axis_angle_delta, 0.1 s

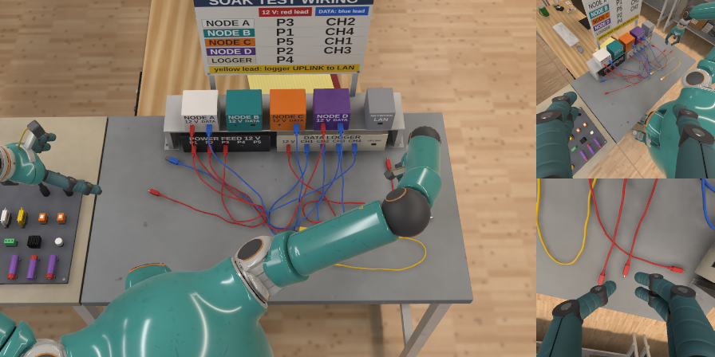R 137 -712 966, 4 -6 -100, 100 -9 4, 25, tips 0 -22 145, 12 20 147, -12 20 147. L 295 29 1414, 19 -60 -78, -95 -30 0, 126, tips 0 75 145, 12 -74 147, -12 -74 147. Base. Camera -440 -32 2433, 45 -22 -86, -46 -89 -2

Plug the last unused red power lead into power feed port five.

right position: -4.0 -1.8 -2.1; rotation: 0.00 0.02 -1.00 14.3; gripper: 2.5; thumb: 0.0 0.0 0.0; index: 0.0 0.0 0.0; middle: 0.0 0.0 0.0
left position: 0.0 0.0 0.0
